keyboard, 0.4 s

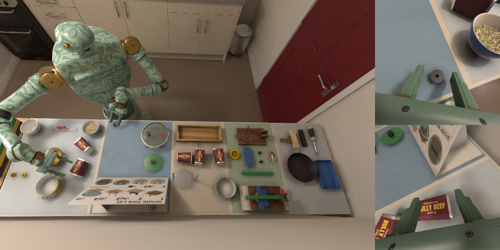R -597 998 191, 68 71 -20, -27 -1 -96, 60. L -430 1101 516, -34 71 -62, -88 0 48, 48. Base. Camera 1139, 5 91 42, 100 -5 0

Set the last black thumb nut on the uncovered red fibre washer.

L> a4 f10 s3 x10
